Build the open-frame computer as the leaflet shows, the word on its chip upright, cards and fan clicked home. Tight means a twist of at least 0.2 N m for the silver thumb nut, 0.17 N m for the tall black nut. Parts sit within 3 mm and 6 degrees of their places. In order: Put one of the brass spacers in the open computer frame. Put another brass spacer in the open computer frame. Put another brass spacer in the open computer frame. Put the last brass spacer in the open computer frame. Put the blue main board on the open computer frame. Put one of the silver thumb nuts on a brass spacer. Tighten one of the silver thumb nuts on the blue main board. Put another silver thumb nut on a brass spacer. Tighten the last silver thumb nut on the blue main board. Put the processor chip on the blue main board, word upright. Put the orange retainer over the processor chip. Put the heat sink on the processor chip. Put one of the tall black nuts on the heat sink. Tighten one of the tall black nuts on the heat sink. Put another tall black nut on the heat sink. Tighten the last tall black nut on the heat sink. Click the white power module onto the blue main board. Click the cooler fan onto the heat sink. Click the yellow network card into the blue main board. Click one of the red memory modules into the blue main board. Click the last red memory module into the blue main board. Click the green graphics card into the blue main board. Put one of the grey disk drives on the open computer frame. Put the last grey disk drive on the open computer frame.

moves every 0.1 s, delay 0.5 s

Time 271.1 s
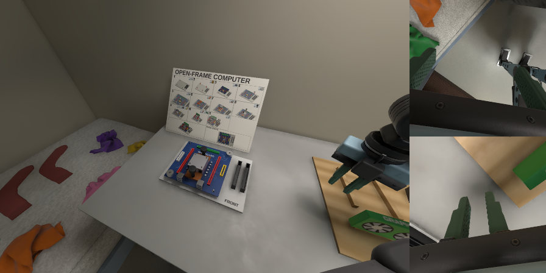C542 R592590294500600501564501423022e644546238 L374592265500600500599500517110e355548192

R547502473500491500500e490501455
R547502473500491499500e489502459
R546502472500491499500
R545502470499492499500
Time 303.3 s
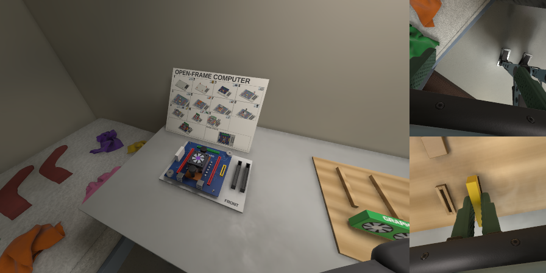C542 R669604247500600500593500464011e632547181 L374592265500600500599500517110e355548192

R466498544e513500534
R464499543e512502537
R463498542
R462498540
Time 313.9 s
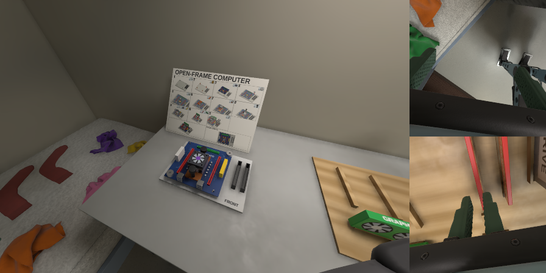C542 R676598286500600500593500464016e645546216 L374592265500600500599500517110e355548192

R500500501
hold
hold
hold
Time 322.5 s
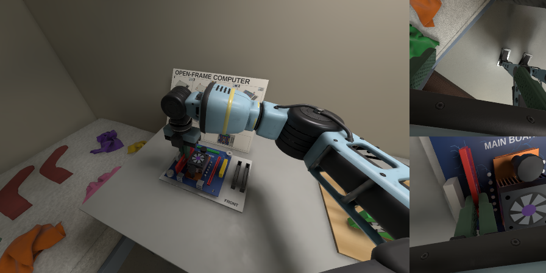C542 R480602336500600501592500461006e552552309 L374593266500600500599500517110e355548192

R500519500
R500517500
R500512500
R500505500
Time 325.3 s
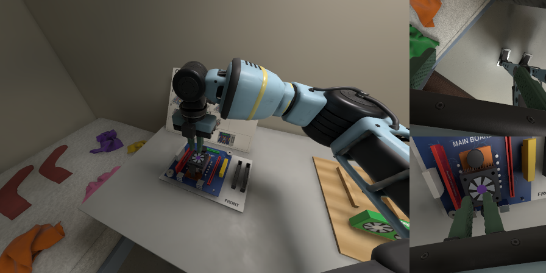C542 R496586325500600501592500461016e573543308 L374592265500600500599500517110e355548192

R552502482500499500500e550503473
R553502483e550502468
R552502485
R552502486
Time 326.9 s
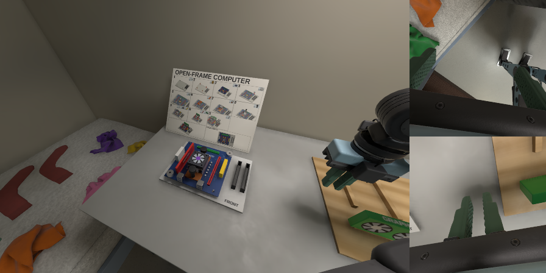C542 R587589296500600501592500462016e643547242 L374592265500600500599500517110e355548192

R554501492
R554501493e498501478
R554502493e498503484
R553502493
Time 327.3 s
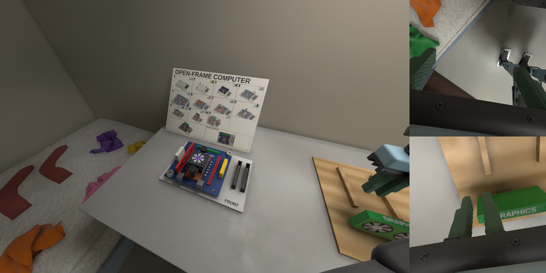C542 R611589292499600501593501462016e645547222 L374592265500600500599500517110e355548192

R553501493499499499500
R553501494
R554502495e500502501
R554502495
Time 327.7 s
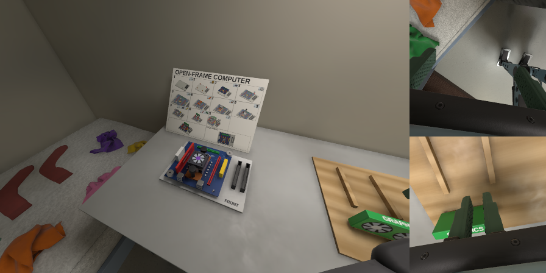C542 R634590288499600501593501462016e644548213 L374593266500600500599500517110e355548192

R552503495
R546506496
R539509498
R529513499
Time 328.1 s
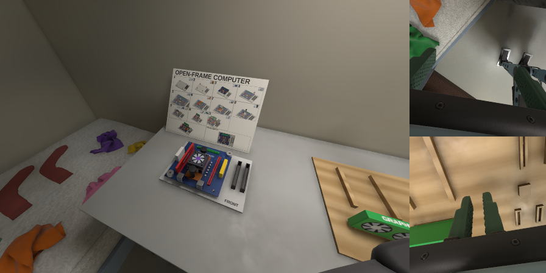C542 R658591285499600499593500463016e644547211 L374593265500600500599500517110e355548192

R520515499
R510514500
R503511501
R500507501
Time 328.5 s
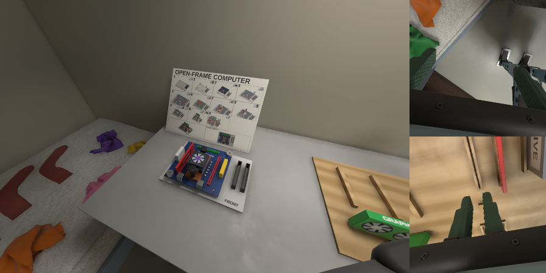C542 R679593282499600500593500463016e645546216 L374592265500600500599500517110e355548192

R500504501
hold
hold
R499500500
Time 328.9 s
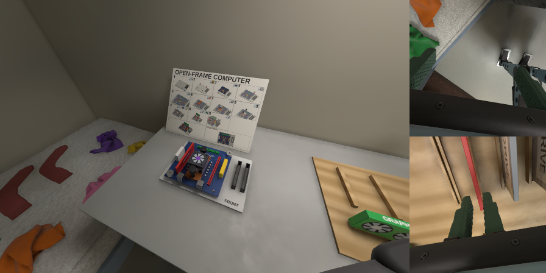C542 R687599282500600499593500463016e645546218 L374592265500600500599500517110e355548192

hold
hold
hold
R503505507
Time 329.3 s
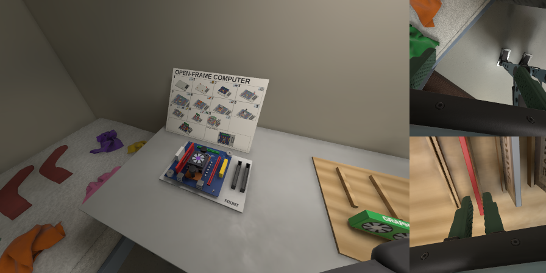C542 R687600282500600500593500463016e645546218 L374592265500600500599500517110e355548192

R505510513
R505513515
R504514512
R503512508
R502509504
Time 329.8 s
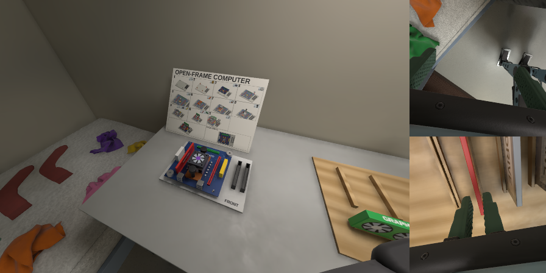C542 R687600282500600500593500463016e645547220 L374592265500600500599500517110e355548192

R501505502
hold
hold
R500500500501500500484
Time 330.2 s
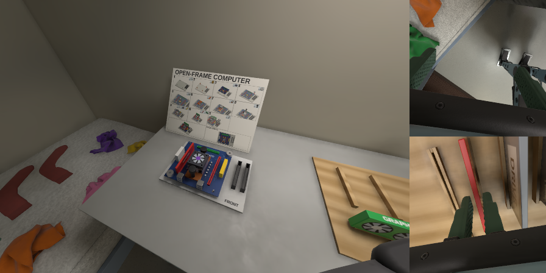C542 R689606288500600499593500463016e645547226 L374592265500600500599500517110e355548192

hold
hold
hold
hold
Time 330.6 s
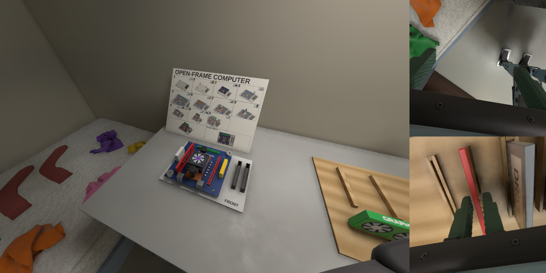C542 R689608289500600500593500463016e645547227 L374592265500600500599500517110e355548192

hold
R500491500e501504500
R500481500
R500471500
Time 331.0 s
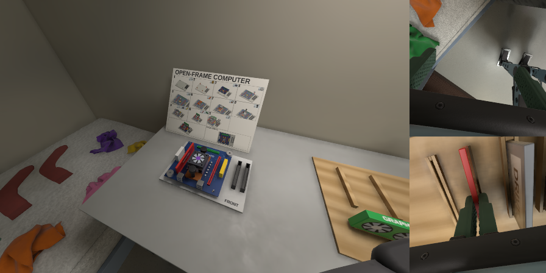C542 R689608288500600500593500463006e645547226 L374592265500600500599500517110e355548192

R498462500
R493456501
R485457503
R469468506
R455482509
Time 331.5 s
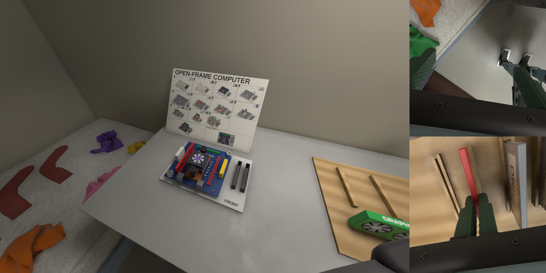C542 R689601289500600501593500463006e645548226 L374592265500600500599500517110e355548192

R448493510
R446498510e500503494
R445500510e500504498
R445501510e500502502
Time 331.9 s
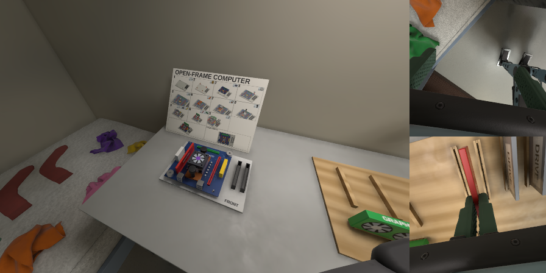C542 R682583290500600501593500463006e645546225 L374592265500600500599500517110e355548192

R445501510e500500507
R445500510e500500512
R445500511e500500516
R445500511500501501500e500500519
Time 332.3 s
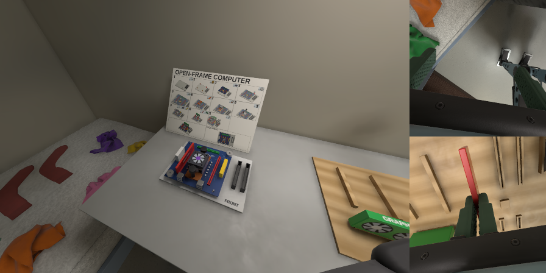C542 R659581295501600501593499463006e645547222 L374592265500600500599500517110e355548192

R446501510e499500523
R445501510
R446500510
R446500510
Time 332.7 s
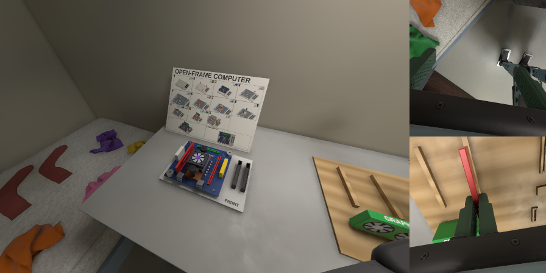C542 R635580299501600500593499463006e645546226 L374591265500600500599500517110e355548192

R446499510
R446500510
R446500510
R446500510
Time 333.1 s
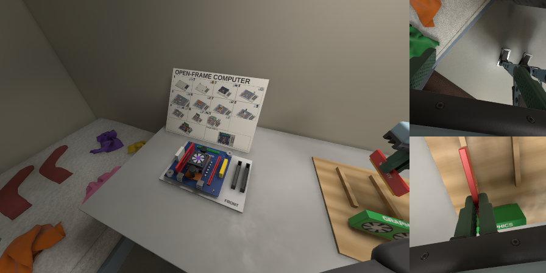C542 R612581304501600500593500462006e644547238 L374592265500600500599500517110e355548192

R446499510e478497546
R446499510500501500500e473495546
R446499510e471495544
R446501510
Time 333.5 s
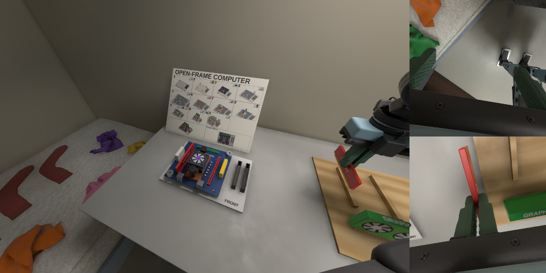C542 R588581308500600500593500462006e639546256 L374592265500600500599500517110e355548192

R447500510
R446499510
R446500510
R446500510e456496531
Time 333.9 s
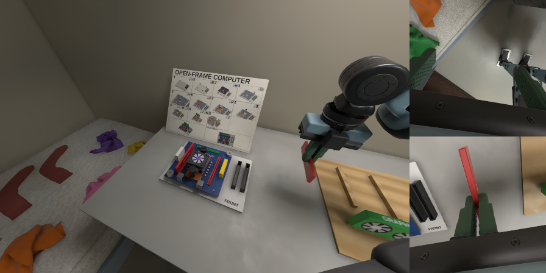C542 R564581313501600500592499461006e628545276 L374593265500600500599500517110e355548192

R447500510e454493527
R447500509500501501500
R447505509
R451512509
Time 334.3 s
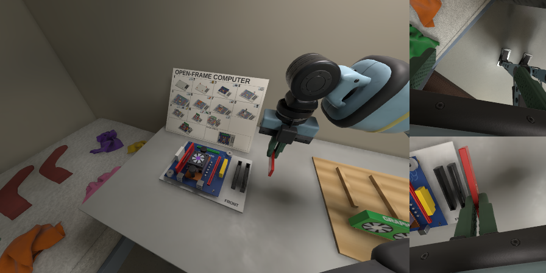C542 R541580318501600500592499461006e610544293 L374592265500600500599500517110e355548192

R466522506
R481530504
R493531502
R498526501e500510500
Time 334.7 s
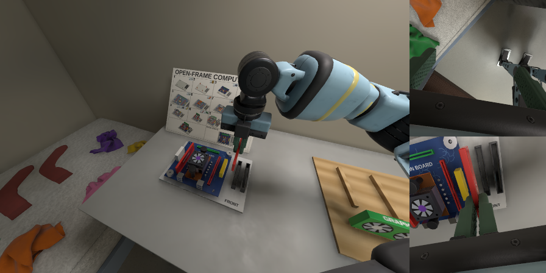C542 R518581322500600500592500461006e590543304 L374592265500600500599500517110e355548192

R501519500
R501512500
R500507499
R500503500
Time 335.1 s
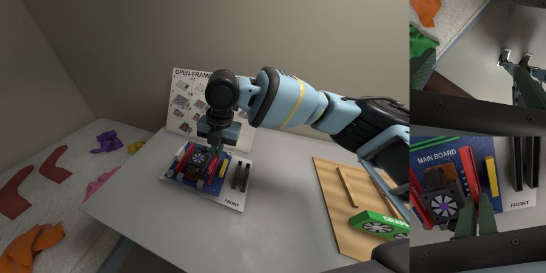C542 R507593324500600500592500461006e580548307 L374592265500600500599500517110e355548192

hold
R500501500
hold
R500500500
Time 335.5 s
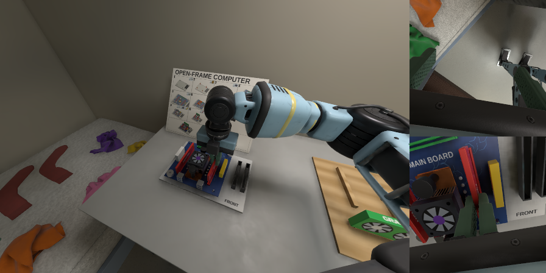C542 R507599324500600500592500461006e581551307 L374592265500600500599500517110e355548192

hold
hold
R500501500
R500503500
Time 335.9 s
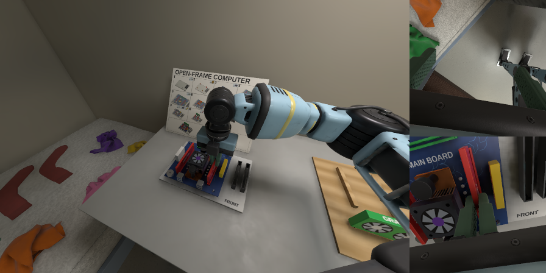C542 R507599324500600500592500461006e581551307 L374592265500600500599500517110e355548192

R500504499
R500504499
R500504500
R500504500
R500504500
R500504500
R500506500
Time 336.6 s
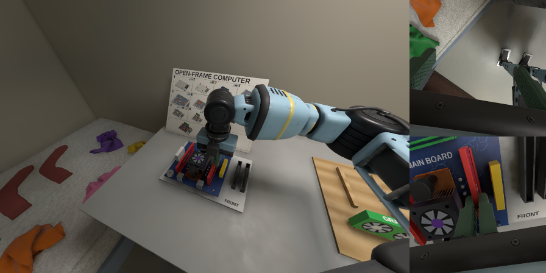C542 R507601324500600500592500461006e581552307 L374592265500600500599500517110e355548192

R500508500
hold
hold
R500510500
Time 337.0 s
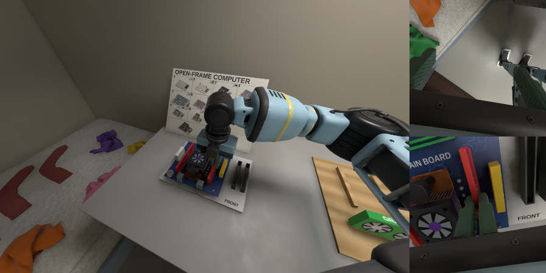C542 R507602324500600500592500461006e581553307 L374592265500600500599500517110e355548192

R500514500
R500516500
R500518500
R500518500
R500516500
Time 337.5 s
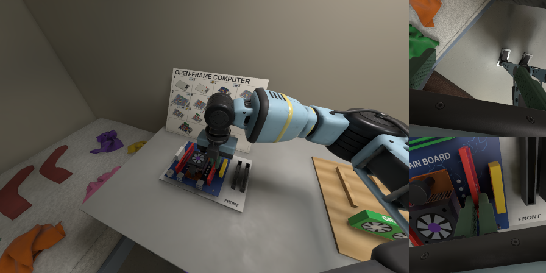C542 R507603324500600500592500461006e581553307 L374592265500600500599500517110e355548192

hold
R500515500
R500510500
R500505500
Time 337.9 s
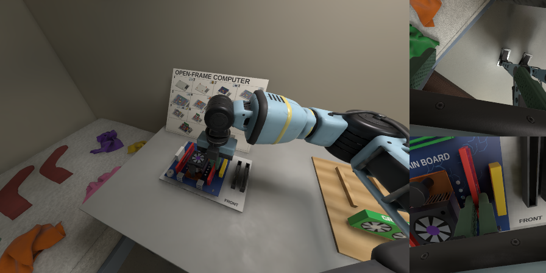C542 R507604325500600501592501461006e581554307 L374592266500600500599500517110e355548192

R500501500
R500498500
R500497500
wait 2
R500497500499500500510
hold
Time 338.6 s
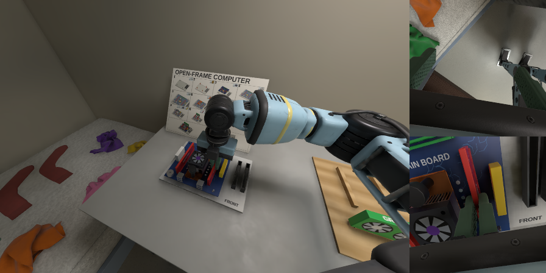C542 R507604324500600500592500461006e581554307 L374592265500600500599500517110e355548192

hold
R500500500500500500500
hold
hold
R500493500
